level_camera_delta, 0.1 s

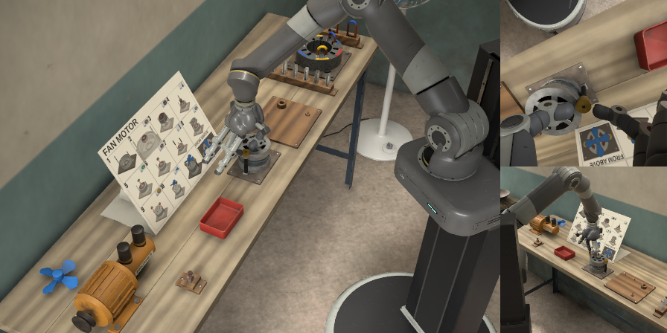R -21 1340 1514, 0 100 0, -79 0 -61, 27, tips 0 -26 158, 30 122 159, 0 24 160, -30 124 157. Base. Camera 1442, 0 68 73, 100 1 0

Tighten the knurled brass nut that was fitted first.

R500500500500499500499t500502500i500502498m500499500r500499500 B500500500
